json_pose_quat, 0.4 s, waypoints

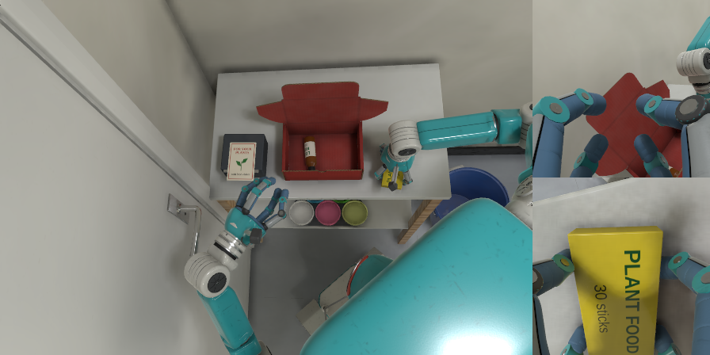R 324 -286 12, 0 -1 -100, 99 -15 0, 80, tips 0 -49 124, 41 0 123, 0 44 123, -45 0 123. L 387 40 372, 24 -97 -5, -95 -24 18, 36, tips 0 25 123, 25 0 123, 0 -25 123, -25 0 123. Base. Camera 113 121 1228, 33 -9 -94, -62 -77 -14
{"right": {"position": [0.324, -0.286, 0.012], "rotation": [0.004, 0.758, 0.652, 0.000], "gripper": 0.080, "thumb": [0.000, -0.049, 0.124], "index": [0.041, 0.000, 0.123], "middle": [0.000, 0.044, 0.123], "ring": [-0.045, 0.000, 0.123]}, "left": {"position": [0.387, 0.040, 0.372], "rotation": [0.472, 0.606, -0.394, 0.504], "gripper": 0.036, "thumb": [0.000, 0.025, 0.123], "index": [0.025, 0.000, 0.123], "middle": [0.000, -0.025, 0.123], "ring": [-0.025, 0.000, 0.123]}, "base": [0.000, 0.000, 0.000]}

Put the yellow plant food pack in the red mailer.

{"right": {"position": [0.349, -0.259, 0.119], "rotation": [0.004, 0.730, 0.683, 0.001], "gripper": 0.065, "thumb": [0.000, -0.044, 0.123], "index": [0.031, 0.000, 0.122], "middle": [-0.001, 0.032, 0.122], "ring": [-0.031, 0.000, 0.121]}, "left": {"index": [0.025, 0.000, 0.124], "middle": [0.000, -0.025, 0.124], "ring": [-0.025, 0.000, 0.124]}}
